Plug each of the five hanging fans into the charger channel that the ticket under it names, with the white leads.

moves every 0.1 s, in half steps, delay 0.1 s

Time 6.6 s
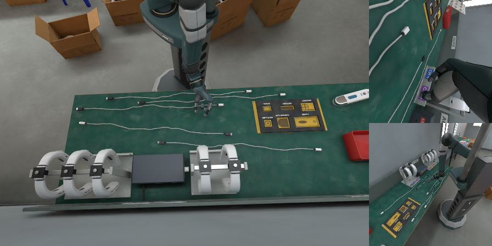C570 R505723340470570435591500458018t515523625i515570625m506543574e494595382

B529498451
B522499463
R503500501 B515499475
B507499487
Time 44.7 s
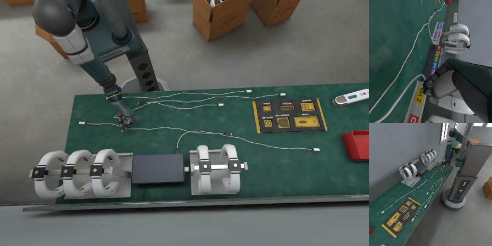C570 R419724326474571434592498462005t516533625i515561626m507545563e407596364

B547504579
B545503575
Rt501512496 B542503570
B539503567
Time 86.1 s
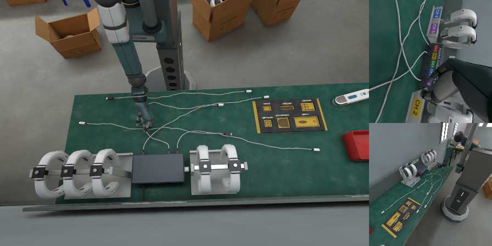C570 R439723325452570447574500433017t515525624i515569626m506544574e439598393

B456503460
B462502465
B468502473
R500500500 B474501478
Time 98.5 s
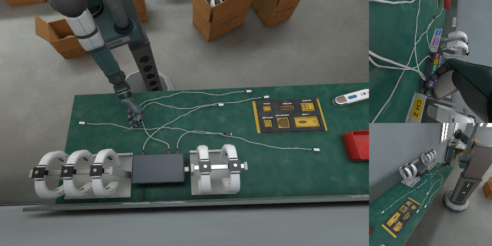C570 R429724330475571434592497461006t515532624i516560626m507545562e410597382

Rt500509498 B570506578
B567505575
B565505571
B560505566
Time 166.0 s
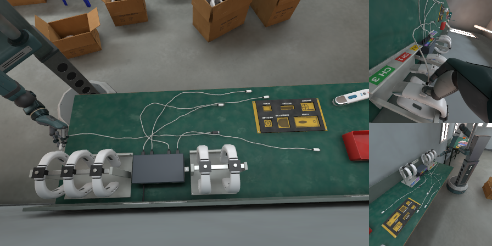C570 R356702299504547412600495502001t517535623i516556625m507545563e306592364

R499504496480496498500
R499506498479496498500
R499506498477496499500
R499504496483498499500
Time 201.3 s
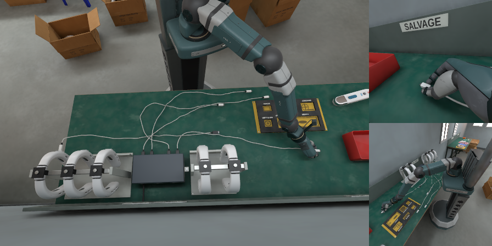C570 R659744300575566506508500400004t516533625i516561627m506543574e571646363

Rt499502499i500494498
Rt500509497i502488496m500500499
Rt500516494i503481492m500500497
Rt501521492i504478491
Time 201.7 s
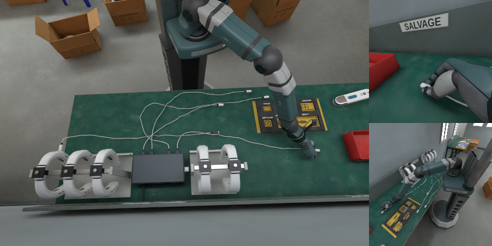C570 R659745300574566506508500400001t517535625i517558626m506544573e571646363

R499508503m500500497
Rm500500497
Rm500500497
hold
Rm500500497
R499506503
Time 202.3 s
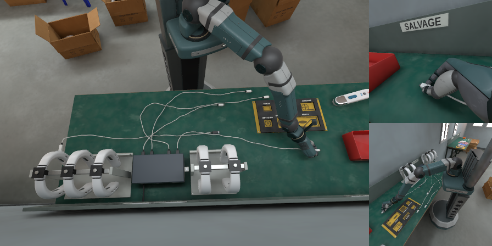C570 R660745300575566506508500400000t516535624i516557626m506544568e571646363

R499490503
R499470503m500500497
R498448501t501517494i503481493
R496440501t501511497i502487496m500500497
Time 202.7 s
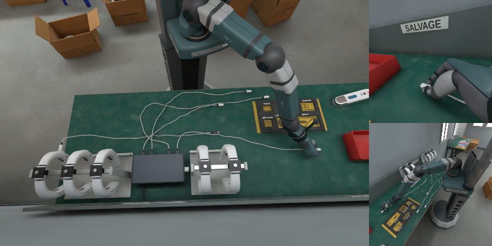C570 R659741300574567506508500400000t516535624i516557626m506544565e572643363

R494428502t501509497i502489496m500501498
R490416503
R487408504t501511497i502488496
R483406507500500500500t501514495i502486495
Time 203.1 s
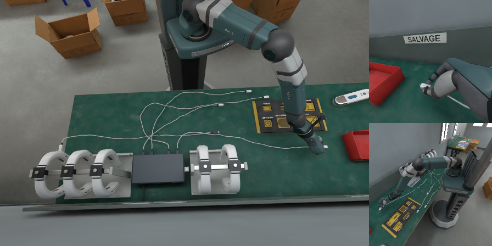C570 R657722301574567506508500400002t515534624i516557626m506545563e571622363

R478408509t501516495i502484494
R468414510500502500500t502517494i503482493
R448428516500504500500t502519493i503480492
R431446521500504500500t503520492i504478491
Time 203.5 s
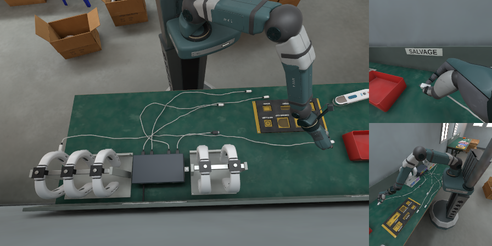C570 R649704303574567504506500400001t515535624i516557626m506545563e566603366

R420468525501506502500
R412486525501506502500
R408496527500508500500t503519493
R408500529500508500500
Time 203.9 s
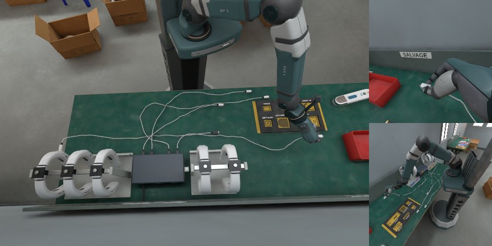C570 R634700307574567501502499400001t515536624i516557626m506545563e560593367

R408502527500508500500
R408502527500510500500
R408502527502510499500
R408500529501510502500
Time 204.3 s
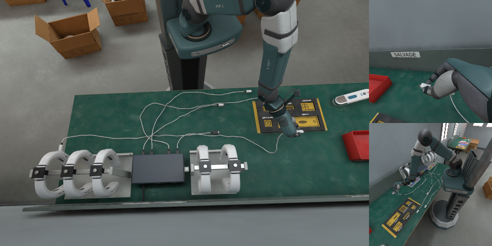C570 R611700314574567495494500400001t516535624i516557626m506545563e552584367

R408500527501510502500
R408502527500512500500
R408500527500512500500
R405500525500514500500
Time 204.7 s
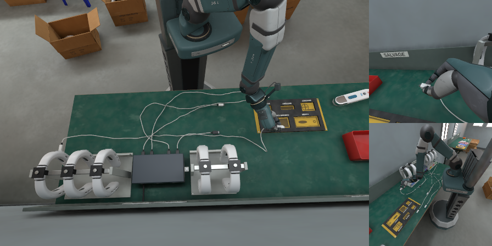C570 R594700319574567490487500401001t516535624i516557626m506545563e547581367

R406500521500516500500
R405500513500518500500
R406500496501520502500
R408500480501522502500
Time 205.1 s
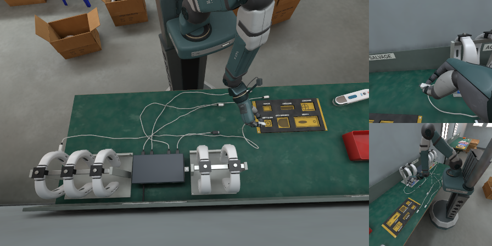C570 R572699322572567480474500404001t516535624i516557626m506545563e538578363

R410500467500524500500
R411500463500524500500
R411498463500524500500
R409498463500524500500
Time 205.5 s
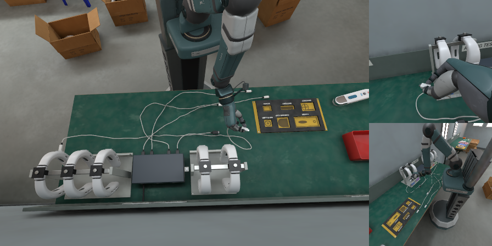C570 R553699314567567468457500410001t516535624i516557626m506545563e528578359

R408498466499524503500
R405498471499524503500
R404498475500524500500
R404498480500526500500
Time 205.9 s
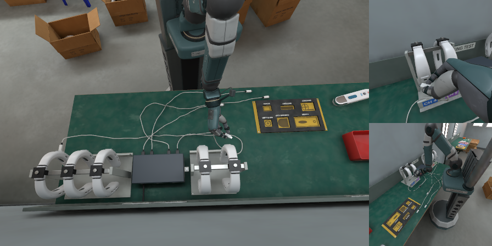C570 R534699308560567457442499418001t516535624i516557626m506545563e517578357

R402498482500526500500
R402498487501524502500
R401498491501524502500
R402500495500524500500
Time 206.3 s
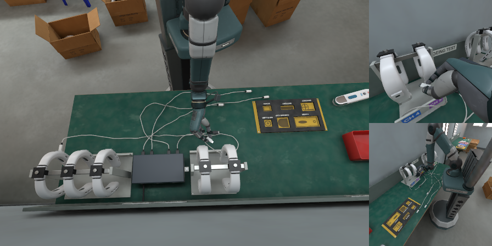C570 R514698304551567447429499430001t516535624i516557626m506545563e506577356

R401500497500524500500
R400498502501524502500
R402498508501524502500
R402498514498524501500
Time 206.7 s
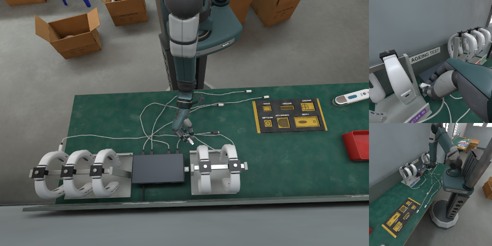C570 R493698304541568439418499443001t516535624i516557626m506545563e495577358

R403498520498524501500
R405498523500524500500
R404498528501524502500
R413498529501522502500t502514496i502484495
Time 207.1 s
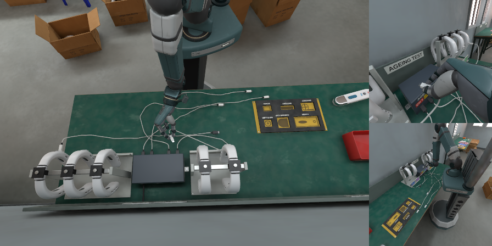C570 R473698309529567432409499459001t516535624i516557626m506545563e484577361

R443500520500514500500t502512496i502486495
R478500509500506500500t501510497i502489496
R494500502
hold
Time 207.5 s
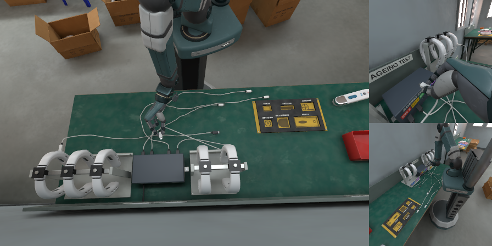C570 R466698311525568431406499465002t517534624i516557626m506545563e481577363

hold
hold
hold
R466500517500510500500
R430498532500520500500
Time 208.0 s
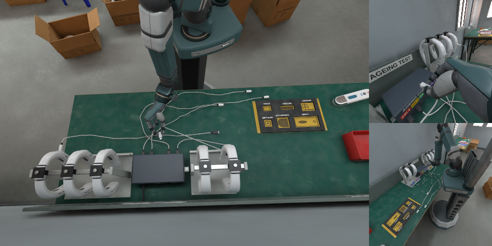C570 R465698311524568430406498466002t517534624i516557626m506545563e479577364

R413498544500524500500
R414498548501524502500
R417498551501524502500t498511497
R419498555500524500500
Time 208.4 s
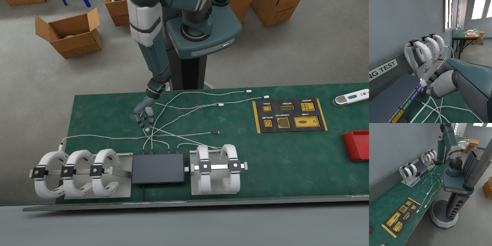C570 R448697320512568427402498482000t518540623i517551624m506545563e470576369

R422498558502524499500t499506498i501493498
R423498562502524499500t498500501i500500501m500499512
R426498565501524502500t498501501i500499501
R429500568501524502500
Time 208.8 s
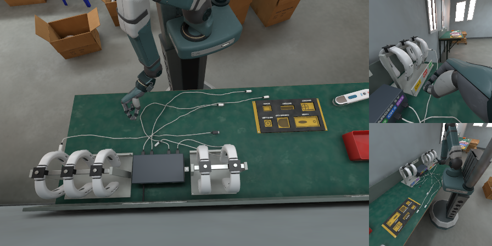C570 R431697332499568427400499500000t516539624i517552625m506543569e463576377

R433500573500524500500t499504500
R443498566500522500500t500507498i501492498m500500499
R466498540t500508497i501491497m500500497
R488500514501504502500t500504498i501494498
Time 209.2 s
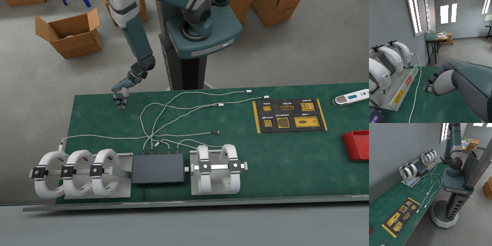C570 R418697345488568428401499515000t516540625i517551625m506544574e457576384

Rt500504499i501498499m500500497
hold
R500500500t500504499i501500500m500500499
Rt500504499i500501500m500500501
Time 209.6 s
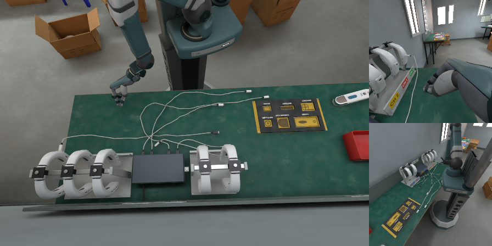C570 R418697346487568428401498516000t515538625i517549625m506544570e457576384

Ri499502500m500500502
Rm500500503
Rt500503499
hold
hold
Ri500501500
hold
hold
hold
hold
hold
hold
hold
Ri500502500
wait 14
Ri500502500
hold
hold
Rt499502498
hold
Rt499503499
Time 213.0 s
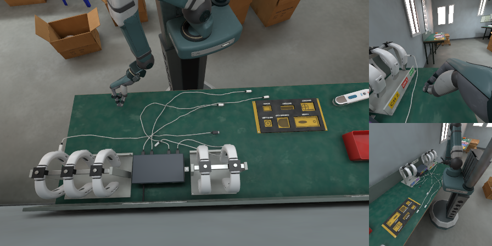C570 R418697346487568428401498516000t515538625i517550625m506544573e457576384

Rt500506498i500500499m500500498
Rt500506499m500500497 B499500500
Rm500500497 B492500500
Rt500505499m500500497 B478500500
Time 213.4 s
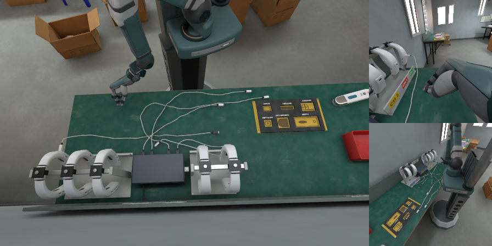C570 R418697346487568428401498516000t515538624i517549625m506544571e457576385

Rt500504499i500501500m500500499 B463500500
Rt500503499i500502500 B451500500
Rm500500501 B444500500
B441500500
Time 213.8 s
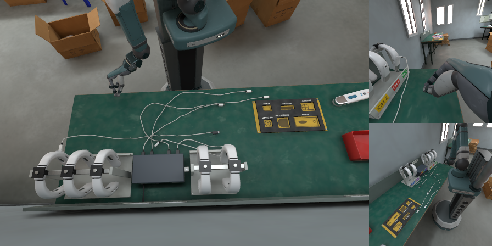C570 R410697365487568428401498516000t515538624i517550625m506544570e450576403

Ri500502500m500500501 B444500499
B451500499
B463500500
Ri500502500 B478500500
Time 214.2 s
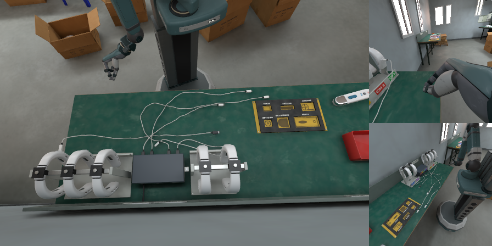C570 R403697385487568428401498516000t515538624i518550625m506544571e442576422

hold
hold
Ri500502500
Ri500502500
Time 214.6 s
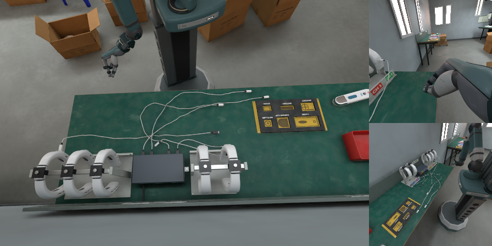C570 R402697386487568428401498516000t515538624i518550625m506544571e441576424

hold
Rt500503498
hold
Ri500502500
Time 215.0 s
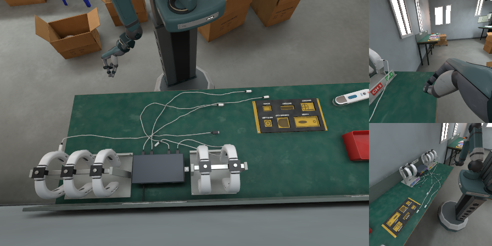C570 R402697386487568428401498516000t515538624i518550625m506544571e441576424

Rt500504499i500501500m500500499
Rm500500498
hold
R511504488508490504500t500501499i500505500m500499500
R523508472516478512500t500493500i499513502m500500503
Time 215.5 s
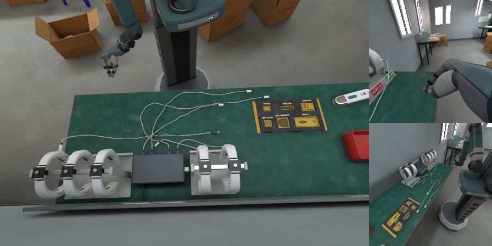C570 R403697385488569429401496514000t515538624i518549625m506544569e442576423

R528510462519472515500t499487500i498519501m500500505
R529510459519472515500t500487500i498520501
R532510461519470515500t500493500i498511498
R532510461520470517500i499504499m500500501
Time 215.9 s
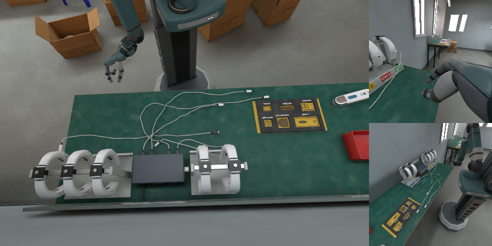C570 R409700378493578438402485492016t515525624i516568626m506544574e444577419

R532510461520470517500
R534510460520470517500t500501500
R534510460518470517500
R534512460518470517500
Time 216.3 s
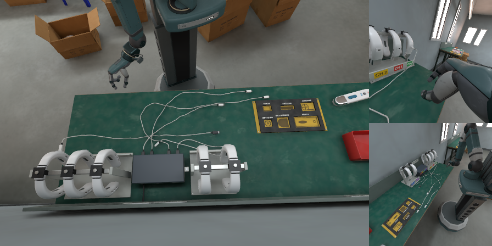C570 R416702370495586449409475468015t515526624i516569626m506544574e448578414

R534512460518472517500t500501501
R532510461516472518500
R534510460516470518500
R534510460517470520500t500501500
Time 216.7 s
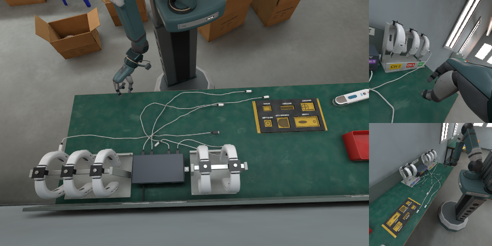C570 R422705362493591459422469446015t515527625i516569626m506544574e452579409

R534510460515470521500
R534512462514472519500
R536512461514472519500
R536512461513470521500
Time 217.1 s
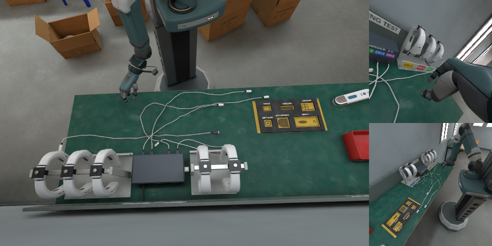C570 R429707355487593467440466428014t515527624i516569626m506544574e456581404

R534512462513470521500
R534512462513470521500
R536512461513470521500
R536512461511470522500
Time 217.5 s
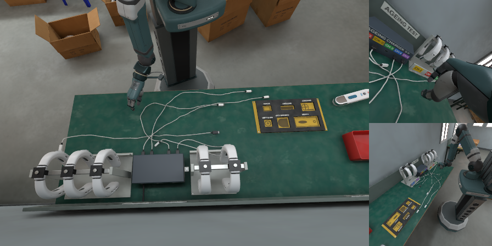C570 R435710347478594473463466413014t515527624i516569626m506544574e460583399

R534512462511472522500
R535512464511472522500
R537512463512470524500
R536512461510470524500
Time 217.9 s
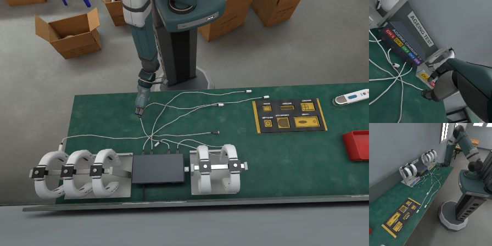C570 R442713339468591475488470405014t515527624i516569626m506544574e465585395

R537514463509472522500
R537514463509472522500
R537514463508472525500
R537514463508472525500
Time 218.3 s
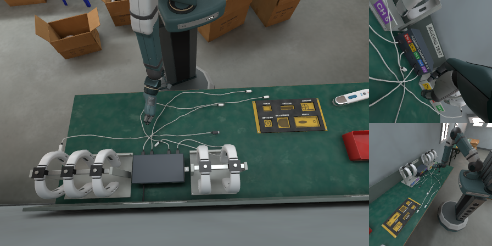C570 R449715331457586473513476404014t515527624i516569626m506544574e470589391

R537514463508472525500
R537514463508472525500
R537514463508472525500
R538514461506472525500
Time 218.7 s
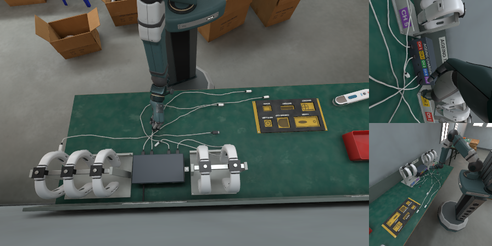C570 R456718323448579468537487408014t515527624i516569626m506544574e474592387

R537520463506472525500
R535528464506472525500
R526542469504480520500
R514552477502488512500
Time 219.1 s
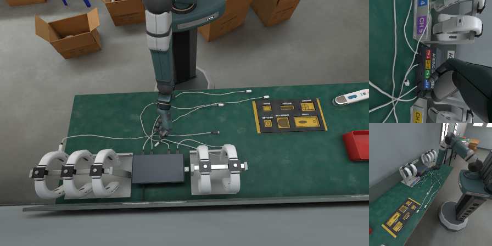C570 R462723316442571461553498415014t515527624i516569626m506544574e478597384

R504556486
R500554494
R499538498500500500500
hold
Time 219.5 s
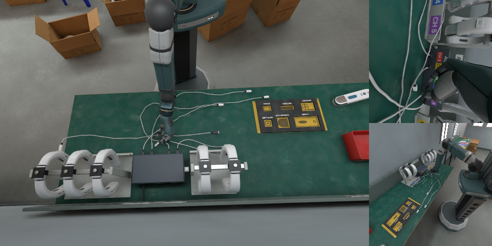C570 R462735314441570460556500417014t515527624i516569626m506544574e478610378

R500502500
hold
Rt500502500i499499500
Rt501505499i500497499
Rt500502500i499499500
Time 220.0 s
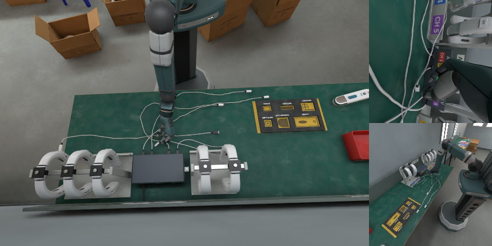C570 R462735314441570460556500417013t515528624i515568626m506544574e478610378

Rt501506499i501495499m500500499
Rt501511497i502489497m500500497
Rt500498500i500501500m500500501
Rm500500501
hold
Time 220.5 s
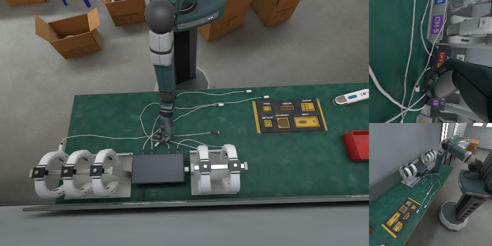C570 R462735314441570460556500417000t516537623i516560624m506543572e478610378

hold
R494510495
R488520489500502500500
R485526486
